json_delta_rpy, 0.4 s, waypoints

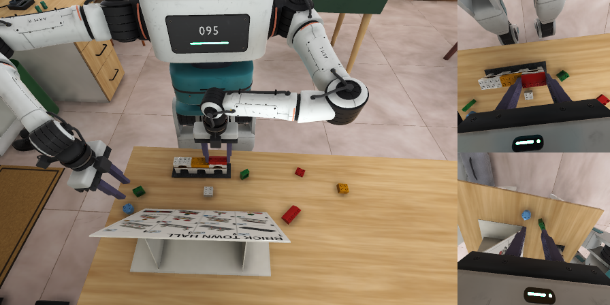R 398 -295 110, 2 19 -98, -100 7 0, 41. L 291 6 93, 0 0 -100, 7 100 0, 63. Base. Camera 706 16 741, -56 4 -83, 6 100 1

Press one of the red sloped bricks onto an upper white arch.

{"right": {"position": {"x": 1.3, "y": -0.4, "z": -0.7}, "rotation": {"roll": 0.0, "pitch": 0.1, "yaw": 0.0}}, "left": {"position": {"x": -0.3, "y": 0.9, "z": -6.0}, "rotation": {"roll": 0.2, "pitch": 0.4, "yaw": 0.0}, "grip": 0.41}, "base": {"forward": 0.0, "left": -0.1, "turn_left": 0.0}}
